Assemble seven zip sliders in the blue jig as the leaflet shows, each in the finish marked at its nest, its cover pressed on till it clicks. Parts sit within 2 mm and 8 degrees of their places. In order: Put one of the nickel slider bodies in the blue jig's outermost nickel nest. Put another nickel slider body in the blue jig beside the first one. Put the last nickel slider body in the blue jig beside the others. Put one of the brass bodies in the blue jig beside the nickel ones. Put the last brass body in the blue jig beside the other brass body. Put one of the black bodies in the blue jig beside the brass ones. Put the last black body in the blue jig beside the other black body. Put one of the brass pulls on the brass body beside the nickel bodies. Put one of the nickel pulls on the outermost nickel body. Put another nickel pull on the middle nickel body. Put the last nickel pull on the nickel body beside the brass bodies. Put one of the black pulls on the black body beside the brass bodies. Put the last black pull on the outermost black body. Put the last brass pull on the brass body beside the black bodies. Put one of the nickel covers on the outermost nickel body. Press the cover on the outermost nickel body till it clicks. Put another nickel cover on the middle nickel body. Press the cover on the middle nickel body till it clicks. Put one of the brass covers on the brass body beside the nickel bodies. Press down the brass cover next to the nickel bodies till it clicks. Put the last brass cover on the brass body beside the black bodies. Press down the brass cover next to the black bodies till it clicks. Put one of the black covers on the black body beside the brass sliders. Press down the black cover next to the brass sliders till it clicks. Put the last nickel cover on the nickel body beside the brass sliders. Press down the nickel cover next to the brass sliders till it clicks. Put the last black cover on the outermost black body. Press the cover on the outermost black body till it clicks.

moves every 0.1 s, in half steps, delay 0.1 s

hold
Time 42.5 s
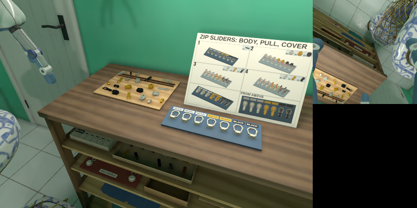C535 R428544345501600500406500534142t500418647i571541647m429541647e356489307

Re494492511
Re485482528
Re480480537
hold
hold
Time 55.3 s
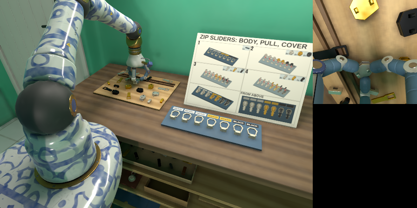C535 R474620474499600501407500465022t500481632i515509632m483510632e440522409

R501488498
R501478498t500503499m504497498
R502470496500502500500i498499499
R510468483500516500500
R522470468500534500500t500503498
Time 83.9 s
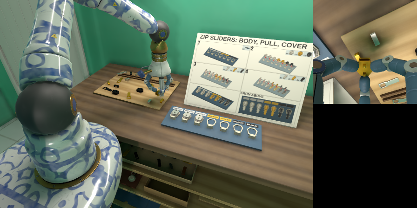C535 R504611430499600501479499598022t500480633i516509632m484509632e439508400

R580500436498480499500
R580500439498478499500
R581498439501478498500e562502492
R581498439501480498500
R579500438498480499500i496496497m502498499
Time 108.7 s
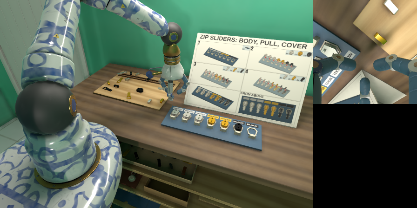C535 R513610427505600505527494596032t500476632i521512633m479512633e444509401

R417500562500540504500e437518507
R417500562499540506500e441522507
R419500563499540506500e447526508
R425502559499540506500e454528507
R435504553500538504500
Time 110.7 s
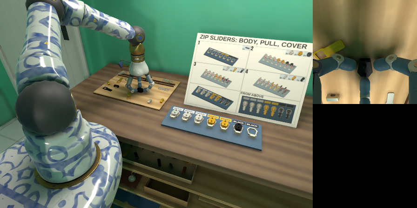C535 R479620452500600500579500562032t500476632i521512633m479512633e420524407

Rt500505500i496497500m505497500
hold
Rt500504500i496498500m505497500
Rt500503500i495498500m501500500
Rt500500499i498499498m503499498
Rt500501498i496497497m504497497
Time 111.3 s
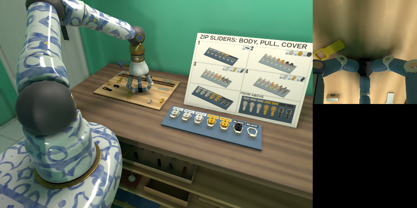C535 R479620452500600500579500562023t500481633i516510633m483510633e420524407

Ri498498497m504498497
Rt500501499m502498498
Ri498499499m502499499
hold
R500498500
R500490500
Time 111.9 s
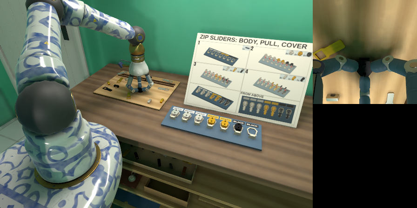C535 R479620452500600500579500562022t500480632i516509632m485509632e420524407

R503480499i498498499m501499500e497494496
R511466492500496500500t500503499i498497499m502499500e501486494
R527458482500490500500e511476490
R553466463500478500500e530470492
R577478446499468502500e548472497
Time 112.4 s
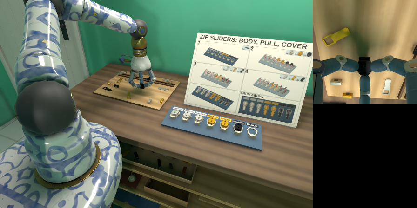C535 R485612448500600500573500569021t500480632i516509633m485509633e423519405

R587490440499464502500i497496497m502498498e560476500
R588498438500464500500t500503498e563480499
R588498438500464500500t500504498i496496497e565484498
R587500440498464499500e568488497
R589500441498462499500e571492494
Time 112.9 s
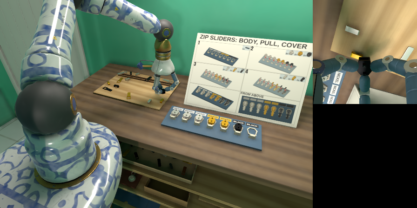C535 R510611431499600500545500589021t500480633i516509632m485508632e442513404

R589498441500462500500e572494493
R587498440500464500500e573496491
R588500438501464498500e573498486
R587500440501462498500e575502483
R587498440500462500500e576506481
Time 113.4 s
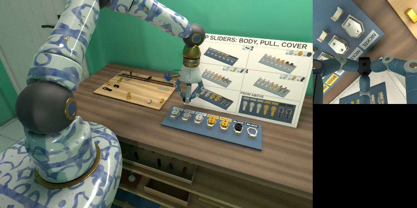C535 R532611416499600501514499599021t500480633i516509632m485508632e459513402

R589498441500464500500
R589500439501464498500
R588500438501464498500
R587500440501464498500e572520470
R587500440501462498500e571526468
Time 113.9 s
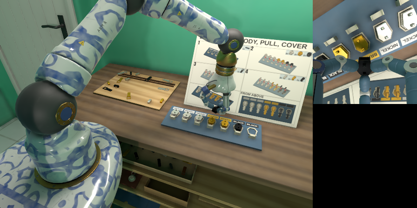C535 R557611399499600501478499598021t500480633i516509632m485508632e481515394

R586502441501464498500
R581504443501464498500
R573508451501464498500
R555512464501470498500
R536512475501478498500t500504497i497495497m501498499
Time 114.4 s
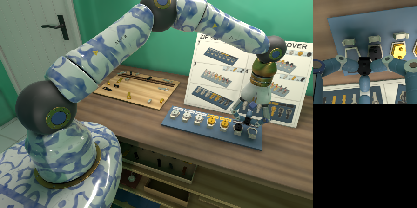C535 R579612384499600501446499584021t500480633i516509632m485508632e501523383

R518508486501488498500
R506502496501496498500i497496498m501499500
Rt500503498i498497498m500499500
hold
R499502502i497497498
